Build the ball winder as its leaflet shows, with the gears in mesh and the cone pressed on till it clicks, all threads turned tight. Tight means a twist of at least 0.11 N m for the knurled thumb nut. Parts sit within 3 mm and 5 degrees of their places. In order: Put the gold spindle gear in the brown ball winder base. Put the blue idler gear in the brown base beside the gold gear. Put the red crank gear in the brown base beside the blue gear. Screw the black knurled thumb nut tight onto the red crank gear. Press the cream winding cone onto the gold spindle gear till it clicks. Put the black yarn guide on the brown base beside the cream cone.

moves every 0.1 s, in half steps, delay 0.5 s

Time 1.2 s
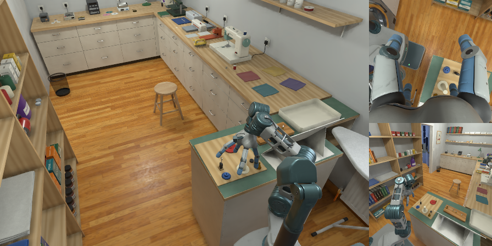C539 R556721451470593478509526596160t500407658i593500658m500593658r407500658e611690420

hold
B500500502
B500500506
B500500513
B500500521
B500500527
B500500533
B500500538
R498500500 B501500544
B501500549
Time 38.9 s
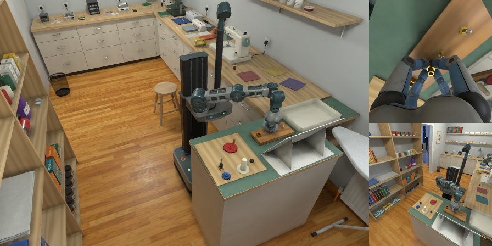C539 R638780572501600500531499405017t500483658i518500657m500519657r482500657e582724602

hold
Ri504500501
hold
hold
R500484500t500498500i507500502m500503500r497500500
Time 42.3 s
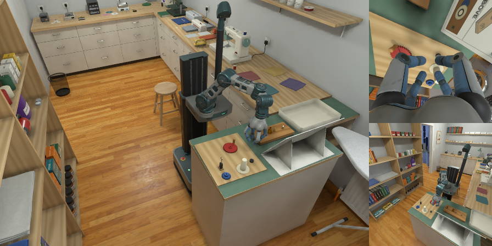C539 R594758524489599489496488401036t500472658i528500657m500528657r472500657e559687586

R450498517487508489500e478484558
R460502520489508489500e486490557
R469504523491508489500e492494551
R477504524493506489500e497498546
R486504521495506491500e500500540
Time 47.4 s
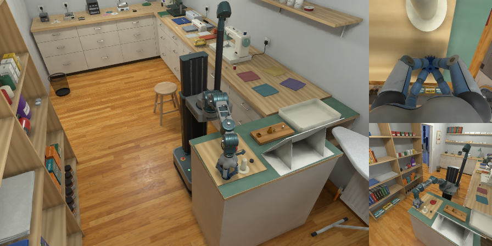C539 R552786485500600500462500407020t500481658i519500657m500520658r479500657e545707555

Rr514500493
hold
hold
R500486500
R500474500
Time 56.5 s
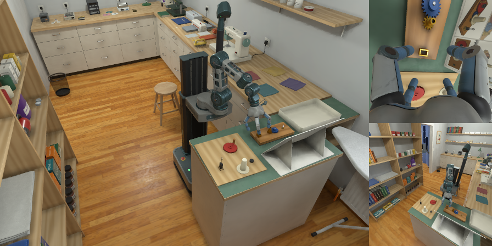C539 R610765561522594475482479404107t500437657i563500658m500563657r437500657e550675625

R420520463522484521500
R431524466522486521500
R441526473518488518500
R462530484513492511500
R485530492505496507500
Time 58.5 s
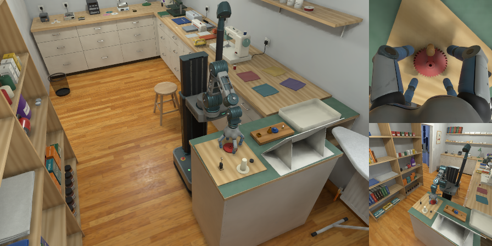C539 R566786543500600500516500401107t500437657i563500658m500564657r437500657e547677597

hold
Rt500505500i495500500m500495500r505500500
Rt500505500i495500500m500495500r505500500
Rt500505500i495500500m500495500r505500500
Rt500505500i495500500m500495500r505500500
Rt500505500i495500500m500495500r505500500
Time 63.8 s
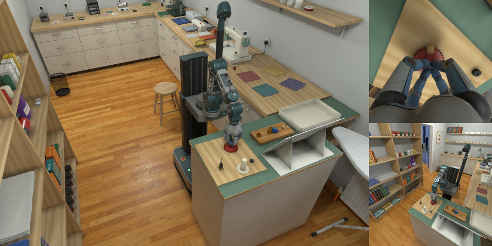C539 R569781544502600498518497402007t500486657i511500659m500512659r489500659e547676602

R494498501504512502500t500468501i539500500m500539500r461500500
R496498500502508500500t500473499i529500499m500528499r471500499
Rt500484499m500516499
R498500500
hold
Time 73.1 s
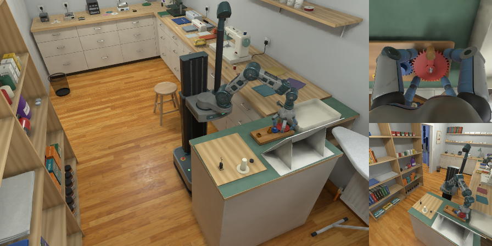C539 R663783582500600500592500460087t500447657i553500657m500554657r447500657e603689609

Rt500498500i502500500m500502500r498500500
Rt500496500i504500500m500504500r496500500
Rt500493500i507500500m500507500r493500500
Rt500493500
Rt500496500m500504500
Rm500501500
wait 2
R500480500
R500458500500500498500
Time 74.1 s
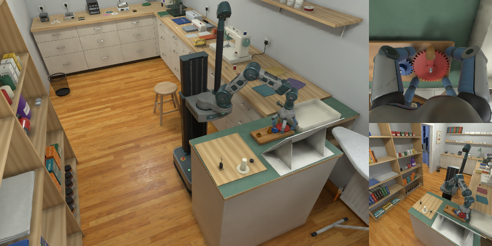C539 R663783582500600500592500460102t500439657i560500657m500560657r440500657e603689609

R500434500498500496500
R498420500498500496500
R496412498496498496500
R491418491495498493500t500506500i494500500m500494500r506500500
R469442472487494489500t500512500i488500500m500488500r512500500
R447470450480488484500t500512500i488500500m500488500r512500500
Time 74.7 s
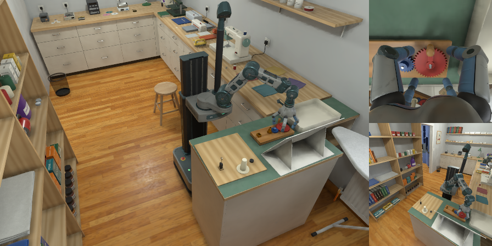C539 R663777582501600500592499460104t500438657i562500657m500561657r439500657e601688609

R431490436476484481500t500512500i488500500m500488500r512500500
R425502429476482483500t500512500i488500500m500488500r512500500
R424506427477482487500t500512500i488500500m500488500r512500500
R424504423481482492500t500512500i488500500m500488500r512500500
R422502423484482496500t500511500i489500500m500488500r512500500
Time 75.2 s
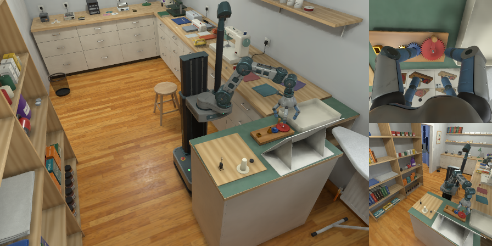C539 R659758578509599492593489464088t500447657i554500657m500554657r446500658e591681613

R422504423488482501500t500501500i498500500m500498500r502500500
R422504423492482503500t500504499i493500498m500493498r508500498
R424504421495482506500t500503500i495500500m500496500r504500500
R424504419499482510500i496500500r504500500
R424506421501482512500t500499500i501500500m500501500r499500500
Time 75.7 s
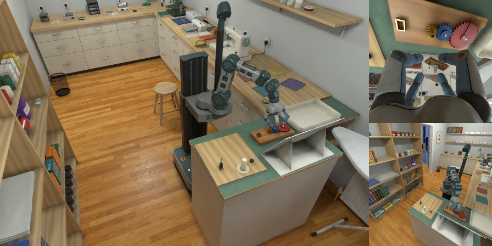C539 R640758558524594476594471484051t500466657i537500657m500536658r464500658e569676613

R424506421506482515500t500504499i495500498m500494498r507500498
R424508421512482517500t500499500i501500500m500500501r499500500
R432510424518484522500t500503499i495500499m500495499r505500499
R439512431521484524500t500506498i491500497m500490497r509500497
R446518440520486522500t500509497i487500495m500486494r514500495
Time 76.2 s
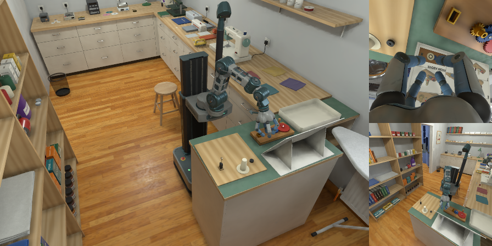C539 R619759537524594475597476502039t500471657i530500657m500529657r471500657e559676606

R453526449518490520500t500497502i503500502m500504502r495500502
R469538466513494513500i508500504
R486550482505496507500m500510504
R495556493
R498556500m500502500
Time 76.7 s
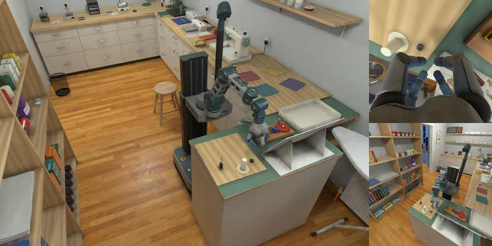C539 R601762518508599492598493516026t500476655i523500654m500522655r478500655e560682587

R500550500
R500540500
R500522500
R502508502
hold
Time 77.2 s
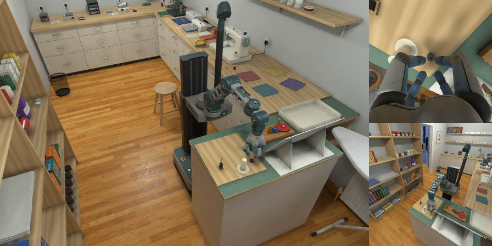C539 R594774512500600500598499520037t500472658i528500657m500528658r472500657e563690574

hold
hold
R500516500
R500530500
R500536500
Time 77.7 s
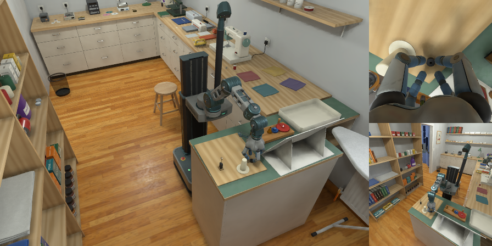C539 R595781512500600500598500520038t500472658i528500657m500528657r472500658e564692573

R500530500
R498518500
hold
R500500500
Rt500506500i495500500m500495500r505500500
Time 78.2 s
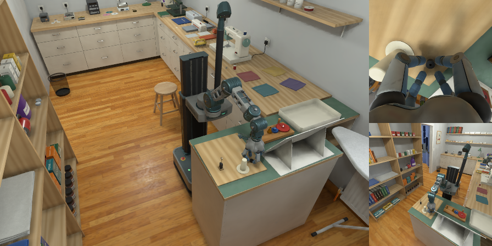C539 R595785512500600500598500520038t500472658i528500657m500528657r471500658e564693572

hold
R500500500t500506500i495500500m500495500r505500500
Rt500506500i495500500m500495500r505500500
Rt500506500i495500500m500495500r505500500
Rt500504500i495500500m500495500r505500500
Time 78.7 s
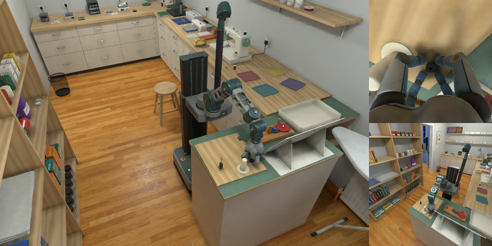C539 R595788512500600500598500520037t500472658i528500657m500528657r472500658e565694571

Rt500502499i499500500m500499500r501500500
Rt500506497i493500497m500493497r506500497
Rt500510495i487500493m500487493r512500493
Rt500512494i484500491m500483491r516500492
Rr515500493
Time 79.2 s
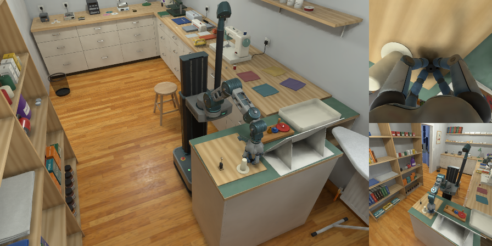C539 R595788512500600500598500520023t500480659i521500658m500522658r479500658e565694571

Ri485500493r514500493
hold
hold
R500488500
R500474500
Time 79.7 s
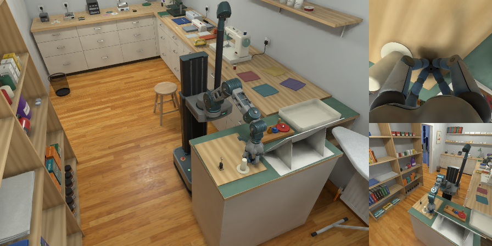C539 R595789512500600500598500520020t500482657i520500657m500521658r480500657e565694571

R500470500
R500474500
R500486500
hold
R500500500
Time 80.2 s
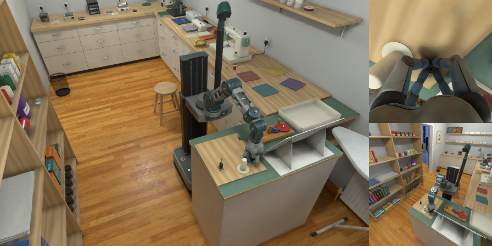C539 R595787512501600500598500520020t500482657i520500657m500521658r481500657e565694571

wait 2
R500478500
R504456504500498500500
R518442520492490495500
R534440538483484490500
R545444551477478487500
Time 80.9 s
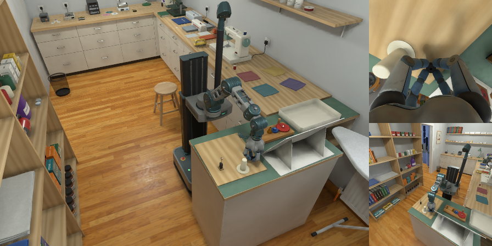C539 R595782512500600500598500520020t500482657i520500657m500521658r481500657e564692573

R550452558475476485500
R554458560477474485500
R557460563479472486500
R565466570481468490500
R572474576483466494500
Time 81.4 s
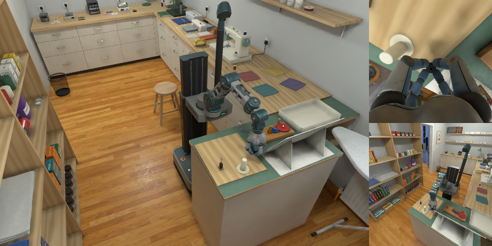C539 R599772515504600494597498526020t500482657i520500657m500521658r481500657e562686580

R578484579486464498500
R580490581490464501500
R580498581494464503500
R580502581497464508500
R578508579501464512500
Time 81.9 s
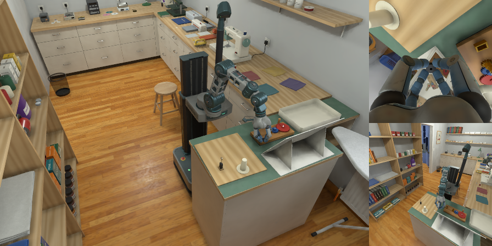C539 R614760531520595476586494550020t500482657i520500657m500521658r481500657e557677600

R576512575504464515500t500510495i485501492r514501493
R573516570508466517500i485501492r514501493
R567522566512468519500i485501492m500483491r514501493
R562526559514472522500i485501493r514501494
R557528553515474524500t500510496i485501493r514501494
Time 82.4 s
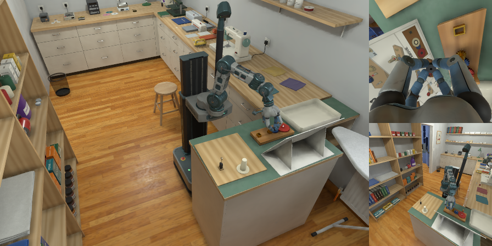C539 R635758553527593476565501576020t500482657i520500657m500521658r481500657e561676608

R553530548515476524500i485501493r514501493
R548532543514478522500i485501493r514501493
R531536530509486513500t500510495i485501493r514501493
R515536514505494507500i485502493r514502493
R504522504i485502493r514502493
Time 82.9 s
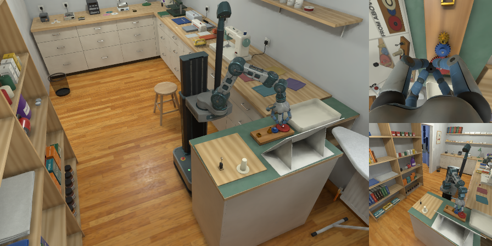C539 R653763572516598490539503592020t500482657i520500657m500521657r481500657e580680608

Ri485502493r514502493
Ri485502493r514502493
Ri485502493r514502493
Ri485502493r514502493
R500504500498500500500i485502493r514502493
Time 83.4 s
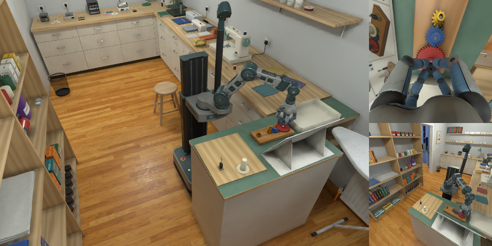C539 R663772581500600502524498597020t500482658i520500657m500521657r481500657e598688606

R500512500i485502493r514502493
R500518500498500500500i485502493r514502493
R500518498i485502493r514502493
R500512500i485502493r514502493
Ri485502493r514502493
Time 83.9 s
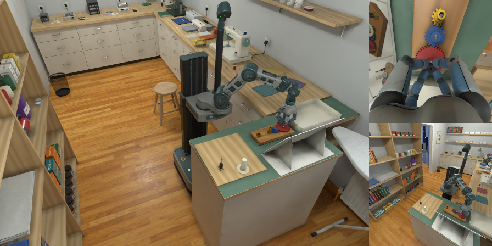C539 R663773582500600502524498597020t500482658i520500657m500521657r481500657e598689606

Ri485502493r514502493
Ri485502493r514502493
Ri485502493r514502493
Ri485502493r514502493
R500502500i485502493r514502493
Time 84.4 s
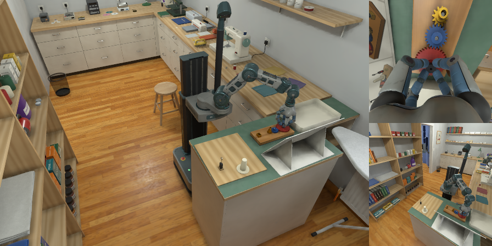C539 R663777582500600501524499597020t500482658i520500657m500521657r481500657e599689606

R498504500498508500500i485502493r514502493
R498502500500546502500i485502493r514502493
R500500502504588502500i485502493m501483492r514502493
R500500500504608502500i485502493m501483492r514502493
R500500500502612504500i485502493m501483492r514502493
R500500500502612504500i485502492r514502493
R500500500502612504500i485502492r514502493
R500500500502612504500i485502492r514502493
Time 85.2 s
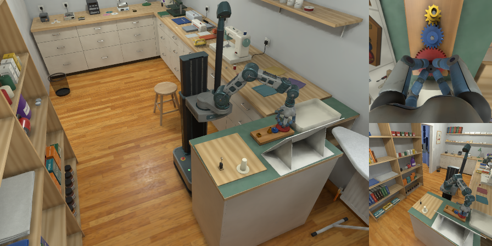C539 R663777582500600501545499589020t500482658i520500657m500521657r481500657e600689606

R502500500501612506500i485502492r514502493
R502500500501612506500i485502492r513502493
R502500498501612506500i485502492r513502493
R500500498501612506500i485502493m501483492r513502494
R500498498499612508500i485502493m501484492r514502494
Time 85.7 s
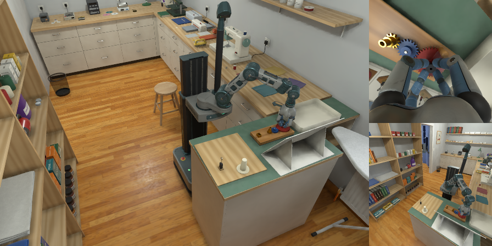C539 R663777582499600503600501508020t500482657i520500657m500521657r481500657e602689608

R500498498499612508500i485502493m501484492r513502494
R500500498501612508500i485502493m501484492r514502494
R500500498501612508500i485502492m501484492r514502493
R500498498499614510500i485502492m501484492r514502493
R500498498499612512500i485502493m501484492r514502493
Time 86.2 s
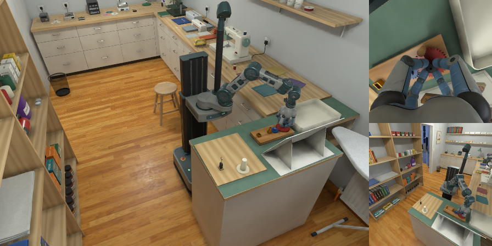C539 R663777582498600506558506419020t500481658i520500657m500521657r481500657e604689609

R498498498499612512500i486502493m501484492r514502493
R498498498499612512500i486502493m501484492r515502492
R498498498499612512500i486502493m501484492r515502492
R498498498499612512500i486502493m501484492r515502492
R498498498499604512500i486502493m501484492r515502492
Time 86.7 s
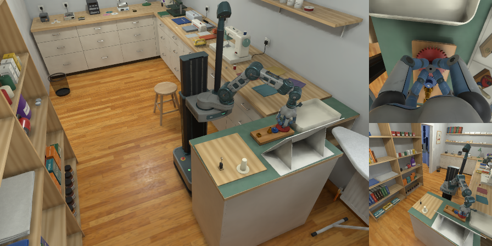C539 R663777582497600508459506409020t500481658i519500657m500520657r480500657e606690611

R496498500499566508500i486502493m501484492r515502492
R496498500500526504500i487502494r515502492
Ri487502494r515502492
Ri487502494r516502492
Ri487502494r516502492
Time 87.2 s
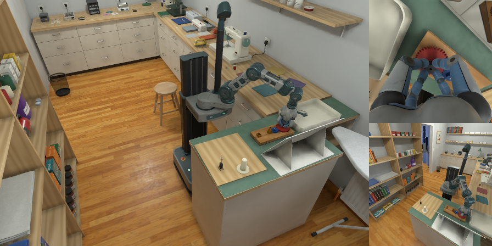C539 R664777582496599511401497488020t500482658i519500657m500521657r480500657e609691613

Rt500505498i493501497m500492496r508501496
Rt500501500i499500500m500501500r499500500
Rt500498500i502500500m500502500r498500500
Rt500496500i504500500m500504500r496500500
Rt500496500i504500500m500504500r496500500
Ri503500500m500502500r497500500
Ri501500500r499500500
Rt500498499
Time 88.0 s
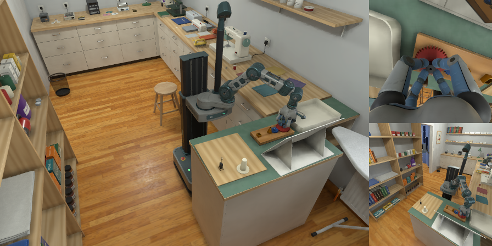C539 R664777582496599511400495508021t500481658i520500657m500521657r479500658e609692613

R500500500500476498500i501500500
R500498500503436492500
R500498500505406489500
R500496500505396489500
R500496500505396489500
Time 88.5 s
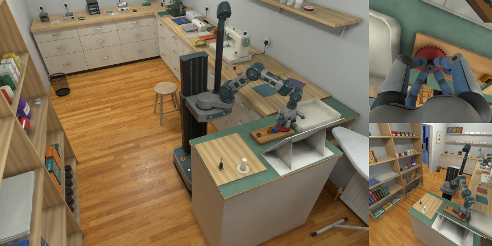C539 R663777582496599511400495508030t500476658i524500657m500525657r474500658e609692613

R500496500506396487500
R500496500506396487500
R500498500503396488500
R500500500503396488500
R500500500505396489500
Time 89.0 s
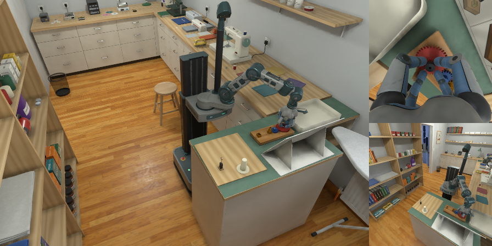C539 R663777582495599511418503443032t500474657i525500657m500525657r474500658e608691611

R498500500505396489500
R500500500505396489500
R500500500505396489500
R500500498505396489500
R498498500505396489500
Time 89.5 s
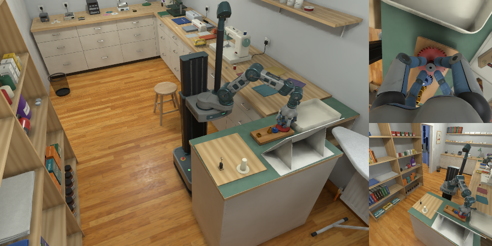C539 R663776582495599511501511401032t500474657i525500657m500525657r474500658e606691609

R498498500505396489500
R500500500505398489500
R500500500506398487500
R500500500506396487500
R498500500505396489500
